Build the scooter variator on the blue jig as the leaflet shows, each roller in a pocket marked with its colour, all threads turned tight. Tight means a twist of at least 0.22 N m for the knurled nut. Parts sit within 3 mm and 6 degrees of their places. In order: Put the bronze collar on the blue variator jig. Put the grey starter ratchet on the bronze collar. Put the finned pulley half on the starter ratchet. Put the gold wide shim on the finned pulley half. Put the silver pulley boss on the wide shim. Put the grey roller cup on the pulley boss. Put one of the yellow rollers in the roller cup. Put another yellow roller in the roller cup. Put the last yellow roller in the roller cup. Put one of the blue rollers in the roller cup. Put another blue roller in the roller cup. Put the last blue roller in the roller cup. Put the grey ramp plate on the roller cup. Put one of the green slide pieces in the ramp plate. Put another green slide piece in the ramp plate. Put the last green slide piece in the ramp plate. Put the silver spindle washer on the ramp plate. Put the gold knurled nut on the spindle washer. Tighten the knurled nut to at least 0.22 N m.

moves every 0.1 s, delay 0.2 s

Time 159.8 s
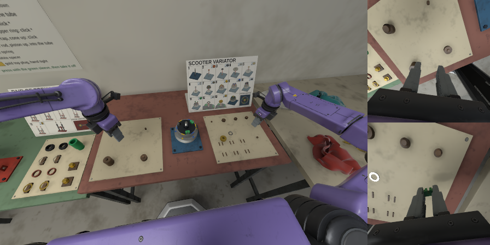C553 R597642353500600501583500556018e626571275 L433612315500600500587500450034e386532250 E491553

R437480492500489501500e487489520
R437479492500489500500e485489522
R437480492500489501500
R436479492500490501500
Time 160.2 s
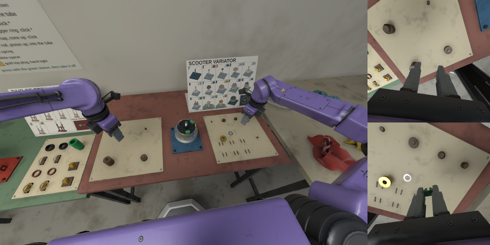C553 R578634351501600500575499566018e622566281 L433612315500600500587500450034e386531250 E491553

R436480491500490501500
R437479492500490500500
R437479492500489500500
R437479492500489500500
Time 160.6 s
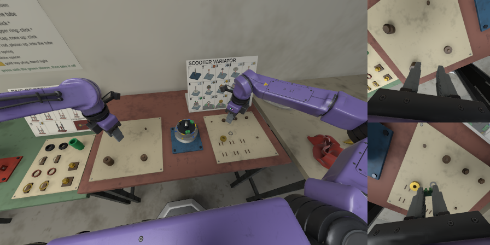C553 R555627348500600500566500575018e615562290 L433612315500600500587500450034e386531250 E491553

R437480492500489501500
R437480492500489501500
R437480492500489501500
R437481492500489501500
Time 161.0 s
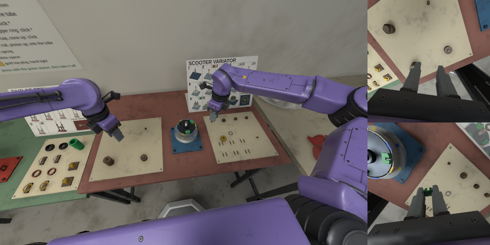C553 R533619345501600500556499583018e603555299 L433612315500600500587500450034e386531250 E491553

R437484492500489501500
R439490492500490501500e452497518
R444498493500491500500
R460509495500493501500
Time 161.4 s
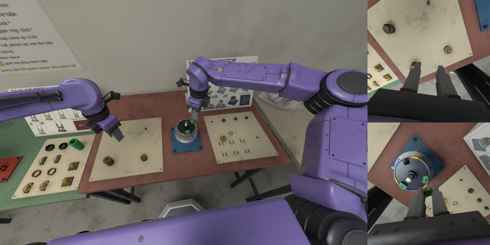C553 R511613342500600500544500590018e587551307 L433612315500600500587500450034e386531250 E491553

R477517498
R492520500
R499518501
R501512500
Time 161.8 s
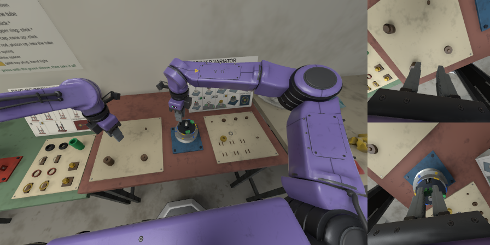C553 R495615340500600500535500594018e574552312 L433612315500600500587500450034e386531250 E491553

hold
R500501500
hold
hold
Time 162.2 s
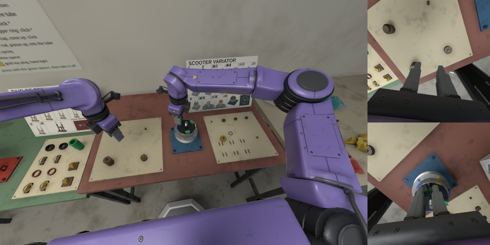C553 R495620340500600500535500593018e574554312 L433612315500600500587500450034e386531250 E491553

R500500500
R500501500500500499500
R500503501
R500505501
R500506501500500499500
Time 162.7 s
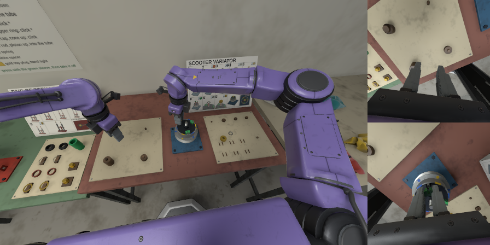C553 R495620340500600500535500594018e574554312 L433612315500600500587500450034e386532250 E491553

R500506500
R500506500
R499507500
R499507500
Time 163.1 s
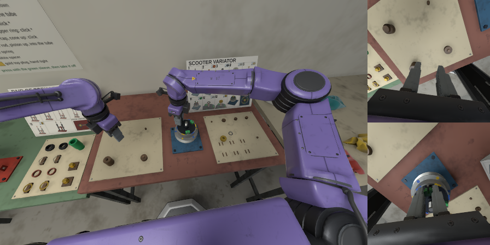C553 R495621340501600500535500594018e573555313 L433612315500600500587500450034e386531250 E491553

R499506500
R500504500
R500503500
R500502500
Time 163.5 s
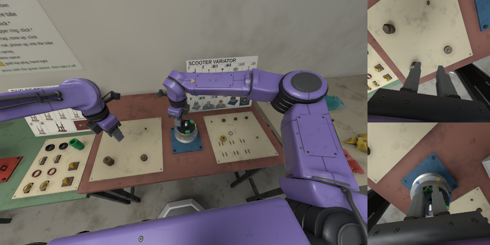C553 R494624340501600500535500594018e572556313 L433612315500600500587500450034e386532250 E491553

R500502500
R500501500500500500510
R500501500500500500508
hold
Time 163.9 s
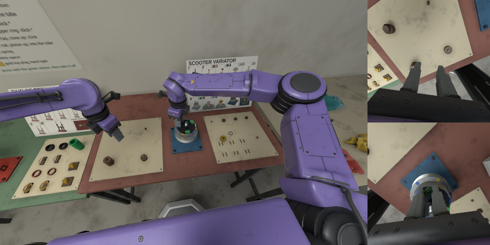C553 R494625340501600500535500594018e572556313 L433612315500600500587500450034e386532250 E491553

hold
hold
hold
R500488500
R501477500
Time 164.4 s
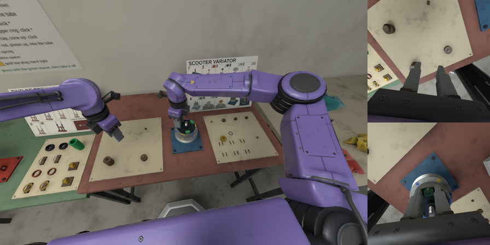C553 R494625340501600500535500594026e572557313 L433612315500600500587500450034e386532250 E491553

R510468501
R521470501500500500510
R539481502
R553494503
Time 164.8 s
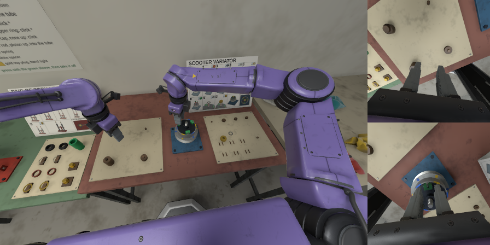C553 R496617340501600500535500594026e573554312 L433612315500600500587500450034e386532250 E491553

R561509504
R562518503500500500500
R559526503
R558529503500500500500
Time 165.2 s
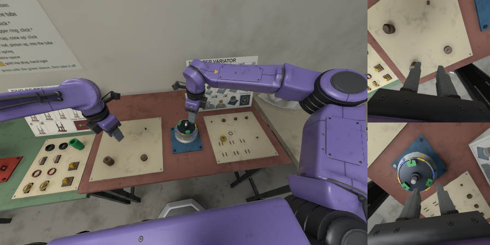C553 R514616342501600500535499594036e587552307 L433612315500600500587500450034e386532250 E491553

R558532503
R558532503
R558532503
R556532503500500500500
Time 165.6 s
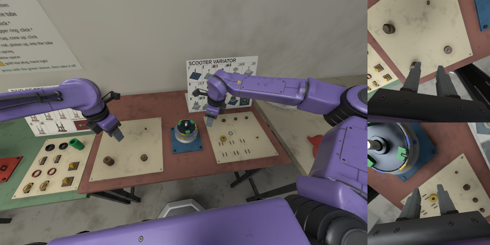C553 R534626343500600500535500594036e603557300 L433612315500600500587500450034e386532250 E491553

R553530503
R548527503
R540522503
R533518502
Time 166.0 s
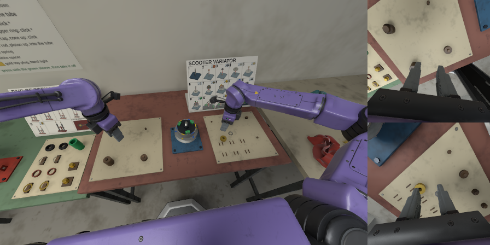C553 R554637344500600500535500594036e615563291 L433612315500600500587500450034e386532250 E491553

R523513501
R515508501500500500500
hold
R503501500
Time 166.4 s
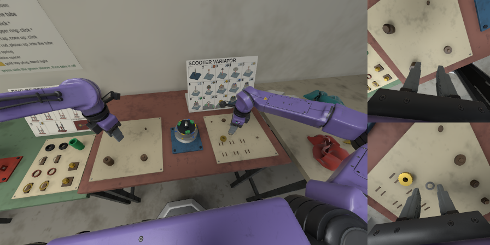C553 R565643345500600500535500594036e620567285 L433612315500600500587500450034e386532250 E491553

hold
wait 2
R499508500
R499516500e499508503
R500525500
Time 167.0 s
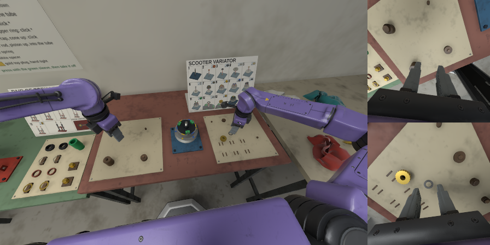C553 R566644345500600500535500594036e621567284 L433612315500600500587500450034e386532250 E491553

R500527499
R500521500
hold
R500503500
